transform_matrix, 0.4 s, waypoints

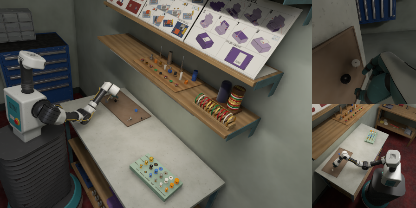R 722 -64 70, 64 -3 -76, 5 100 1, 21, tips 15 22 124, 15 72 125, 7 44 74, -10 40 66, -22 39 60. Base. Camera -516 -1212 1189, 71 42 -57, 58 -81 13
matrix: -0.763 0.053 0.644 0.722 0.045 0.999 -0.029 -0.064 -0.645 0.007 -0.764 0.070; gripper: 0.021; thumb: 0.015 0.022 0.124; index: 0.015 0.072 0.125; middle: 0.007 0.044 0.074; ring: -0.010 0.040 0.066; little: -0.022 0.039 0.060
base: 0.000 0.000 0.000

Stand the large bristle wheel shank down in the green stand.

matrix: -0.763 0.052 0.645 0.722 0.049 0.999 -0.023 -0.068 -0.645 0.014 -0.764 0.070; little: -0.021 0.039 0.060
base: 0.000 -0.001 -0.001
